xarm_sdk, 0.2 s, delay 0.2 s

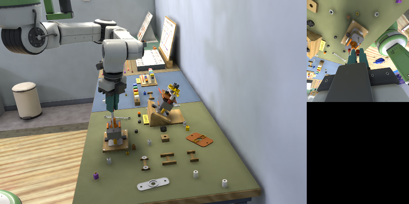R 584 -14 174, -14 16 -98, -71 -70 -1, 13. Base. Camera 658 -991 608, 8 91 -40, 99 -11 -6
arm.set_servo_cartesian([584.4, -13.5, 174.1, -179.4, 12.3, -45.5])
arm.set_gripper_position(114)
base.move(0.0, 0.0, 0.0)

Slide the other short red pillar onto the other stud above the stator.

arm.set_servo_cartesian([581.1, -16.1, 165.3, -179.8, 11.9, -44.6])
arm.set_gripper_position(0)
base.move(-0.1, 0.1, 0.0)
